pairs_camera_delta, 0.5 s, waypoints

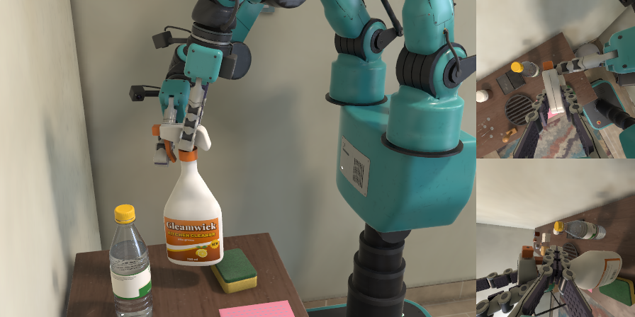R -132 -3 906, -11 75 -66, 5 66 75, 0. L -83 -39 883, -23 88 41, 10 -39 91, 23. Camera 616, 0 -92 -39

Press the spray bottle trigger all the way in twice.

R: position x=-23 y=-40 z=+35 rotation rx=-0.1 ry=-0.8 rz=-0.4 | L: position x=+9 y=+11 z=-27 rotation rx=+0.0 ry=-0.7 rz=+1.3 grip=-23
